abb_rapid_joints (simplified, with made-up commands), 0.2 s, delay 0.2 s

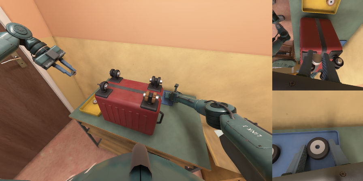R joints 65 18 -107 30 27 -15 -98, 743 -276 21, 81 -6 -58, -7 -100 0, 48. L joints 91 59 -71 66 116 -97 -98, 528 357 355, 7 -56 -82, 92 -29 28, 21. Torso joints 375. Base. Head 2 41. Camera 114 3 592, 76 3 -65, 3 -100 0
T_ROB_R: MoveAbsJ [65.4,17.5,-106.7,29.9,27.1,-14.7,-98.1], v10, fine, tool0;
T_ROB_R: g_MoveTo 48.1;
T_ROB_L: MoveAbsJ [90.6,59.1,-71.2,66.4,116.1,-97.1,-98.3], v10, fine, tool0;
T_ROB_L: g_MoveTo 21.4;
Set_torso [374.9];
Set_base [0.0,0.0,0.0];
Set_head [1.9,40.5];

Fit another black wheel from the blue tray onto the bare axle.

T_ROB_R: MoveAbsJ [70.1,22.9,-106.9,41.0,32.4,-20.4,-99.1], v300, fine, tool0;
T_ROB_R: g_MoveTo 38.2;
T_ROB_L: g_MoveTo 0.4;
Set_base [0.1,0.1,0.0];
